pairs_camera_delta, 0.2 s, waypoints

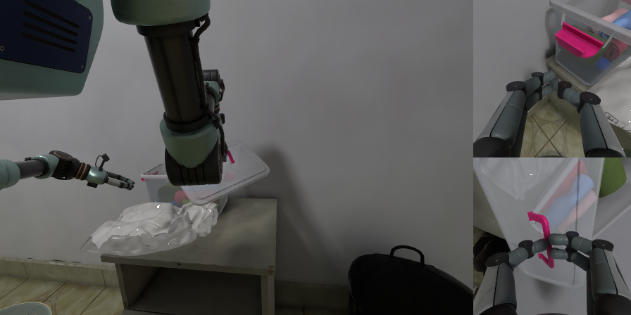R -73 -9 775, 5 87 48, -58 -37 73, 1, tips 0 -15 133, 12 3 127, -12 4 128. L -414 107 898, 72 36 59, 57 16 -80, 0, tips 0 5 145, 12 -3 146, -12 -5 146. Base. Camera 388, -6 -97 -23

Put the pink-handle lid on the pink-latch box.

R: position x=-25 y=-1 z=+17 rotation rx=-0.6 ry=+8.9 rz=+3.9 grip=-1 thumb thumb_x=+0 thumb_y=+11 thumb_z=-8 index index_x=+0 index_y=-3 index_z=-1 middle middle_x=+0 middle_y=-2 middle_z=+0 | L: position x=+2 y=+2 z=+1 thumb thumb_x=+0 thumb_y=-2 thumb_z=+0 index index_x=+0 index_y=+1 index_z=+0 middle middle_x=+0 middle_y=+0 middle_z=-1 | base forward=+0 left=+0 turn_left=+0.0
